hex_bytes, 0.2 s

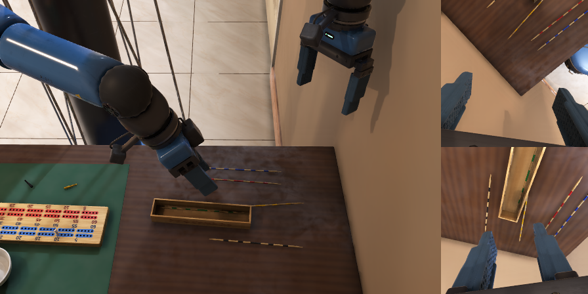R -30 627 413, 48 87 -9, -28 25 93, 44. L 180 507 509, -3 98 -20, -59 14 80, 94. Camera 753, 0 79 61, 100 0 0

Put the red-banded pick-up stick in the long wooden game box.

7AA9458A47FA78A9C9878800800800800800800000
